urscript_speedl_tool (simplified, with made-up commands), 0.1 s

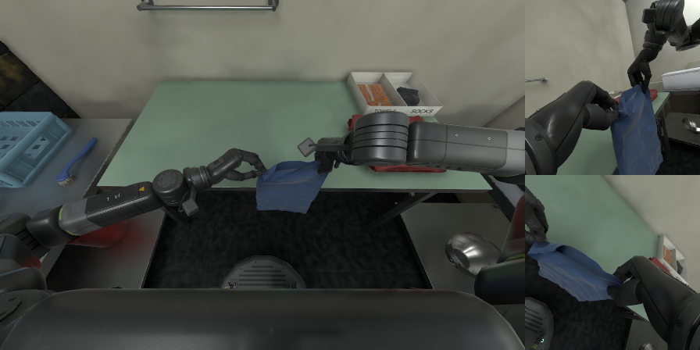R 160 396 276, 1 100 -8, -3 8 100, 0, tips 15 46 121, 20 58 126, 4 55 125, -13 51 122, -28 53 109. L -9 405 277, 81 58 11, -42 70 -58, 0, tips 16 -47 122, 21 -59 126, 4 -53 124, -13 -51 121, -27 -53 110. Base. Head 0 54. Camera 574, 0 83 55, 100 0 0

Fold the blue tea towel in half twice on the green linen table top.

right: speedl(in_tool([0.005, 0.001, 0.061, 0.06, -0.01, -0.01]), a=5)
right: rq_move(255)
right: set_thumb([0.000, 0.000, 0.000])
right: set_index([0.000, 0.000, 0.000])
right: set_middle([0.000, 0.000, 0.000])
right: set_ring([0.000, 0.000, 0.000])
right: set_little([0.000, 0.000, 0.000])
left: speedl(in_tool([-0.027, 0.041, 0.027, 0.00, 0.00, 0.00]), a=5)
left: rq_move(255)
left: set_thumb([0.000, 0.000, 0.000])
left: set_index([0.000, 0.000, 0.000])
left: set_middle([0.000, 0.000, 0.000])
left: set_ring([0.000, 0.000, 0.000])
left: set_little([0.000, 0.000, 0.000])
set_base([0.000, 0.000, 0.00])
set_head([0.00, 0.00])
